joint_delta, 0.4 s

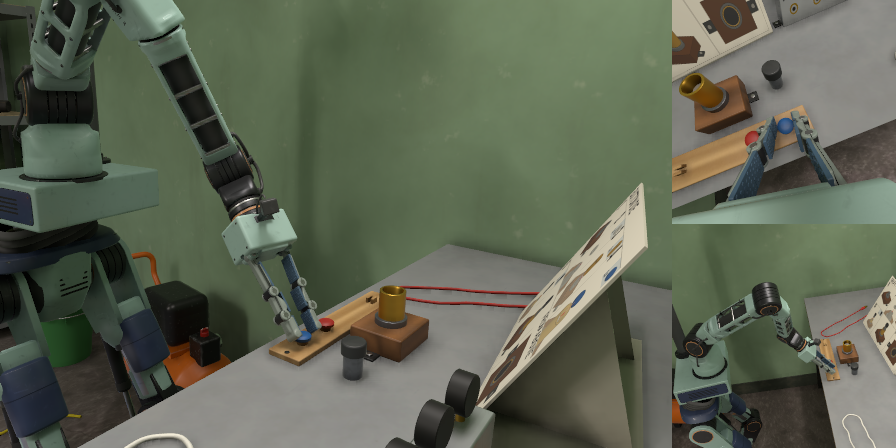R joints 27 53 39 129 -138 52 -40, 553 4 43, 63 -18 -76, -28 -96 0, 28. Torso joints 386. Camera 926 -613 389, -44 86 -25, 88 47 4

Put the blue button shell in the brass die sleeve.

R503480505504510484490495
